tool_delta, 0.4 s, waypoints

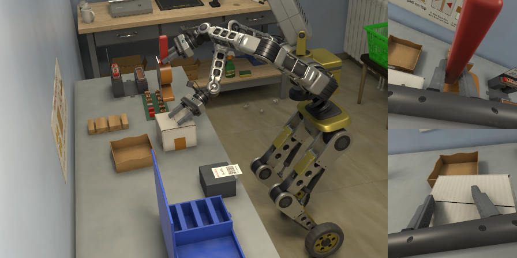R -132 976 1694, -78 38 -50, -54 0 84, 66. L -168 757 1817, -88 46 -14, -25 -19 95, 22. Base. Camera 1096, -3 52 85, 100 6 0

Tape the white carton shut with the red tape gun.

R495499502501498500500 L457492523502500503489 B500500500
